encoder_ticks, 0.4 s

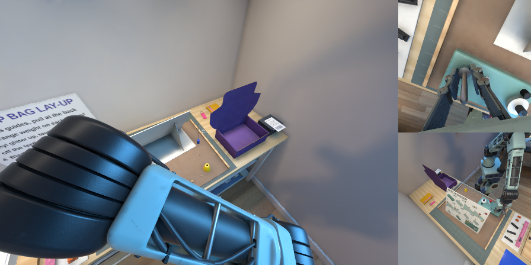R joints -95 44 -10 90 10 47 173, 41 549 907, -1 0 -100, 100 -2 -1, 26. Torso joints 391. Base. Camera -6 158 1525, 63 19 -75, 29 -96 0
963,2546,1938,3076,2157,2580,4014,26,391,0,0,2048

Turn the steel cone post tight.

839,2576,1756,3074,2329,2608,4010,15,392,0,0,2048
